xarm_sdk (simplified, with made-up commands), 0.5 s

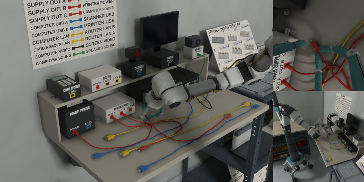R 573 -385 871, 40 -43 -81, -56 59 -59, 25, tips 0 -40 200, 8 4 199, -8 4 200. Base. Camera 107 860 1621, 35 -84 -42, -93 -38 -1
arm.set_servo_cartesian([572.8, -385.4, 870.8, -144.0, 0.0, -136.5])
arm.set_gripper_position(123)
arm.move_thumb(0.0, -40.1, 199.6)
arm.move_index(7.6, 3.9, 199.5)
arm.move_middle(-7.6, 4.0, 199.5)
base.move(0.0, 0.0, 0.0)

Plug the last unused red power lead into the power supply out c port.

arm.set_servo_cartesian([571.7, -384.3, 875.4, -120.5, 0.0, -136.6])
arm.set_gripper_position(122)
arm.move_index(7.4, 3.8, 199.5)
arm.move_middle(-7.3, 3.9, 199.5)
base.move(0.0, 0.1, 0.0)
